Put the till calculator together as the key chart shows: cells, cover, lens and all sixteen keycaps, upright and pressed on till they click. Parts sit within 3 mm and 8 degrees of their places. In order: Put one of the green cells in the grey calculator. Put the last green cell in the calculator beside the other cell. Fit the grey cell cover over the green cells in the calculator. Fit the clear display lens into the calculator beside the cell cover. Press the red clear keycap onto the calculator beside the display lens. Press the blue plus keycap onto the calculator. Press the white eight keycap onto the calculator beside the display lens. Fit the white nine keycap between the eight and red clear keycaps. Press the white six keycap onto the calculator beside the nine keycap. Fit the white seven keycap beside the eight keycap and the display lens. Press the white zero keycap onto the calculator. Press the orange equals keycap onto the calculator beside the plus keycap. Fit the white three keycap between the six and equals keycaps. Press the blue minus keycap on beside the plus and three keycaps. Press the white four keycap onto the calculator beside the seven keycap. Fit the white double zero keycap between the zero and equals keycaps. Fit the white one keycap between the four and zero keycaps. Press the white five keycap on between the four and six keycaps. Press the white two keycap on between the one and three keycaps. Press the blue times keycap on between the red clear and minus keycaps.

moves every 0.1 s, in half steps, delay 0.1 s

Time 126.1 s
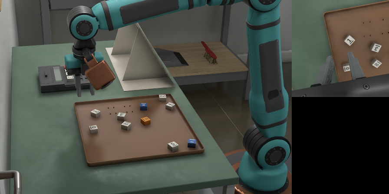C528 R457676583500600501595500530031

R535546408
R525554433
R519558454498498499500
R510556476
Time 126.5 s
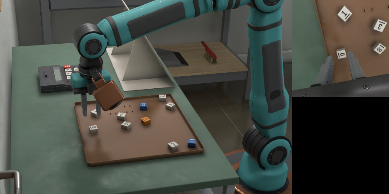C528 R463686567500600500595500531031

R505548491
R503536499
R502524501
hold
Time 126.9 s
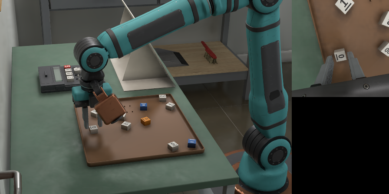C528 R464693565500600500595500532031

hold
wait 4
R501498503
hold
hold
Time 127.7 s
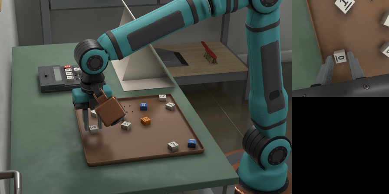C528 R464694565500600500595500532031

R501498503500500500469
hold
hold
hold
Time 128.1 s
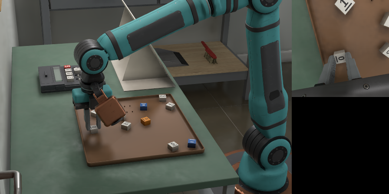C528 R464694566500600500595500532022

R502490501
R502476501
R501460504500504500500
R501448511500510500500
R501446522500520500500
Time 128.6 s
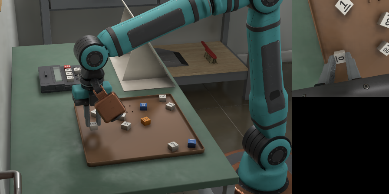C528 R464690566500600500595500531022

R501450532500532500500
R499458539500540500500
R499466541500546500500
R500472540500548500500
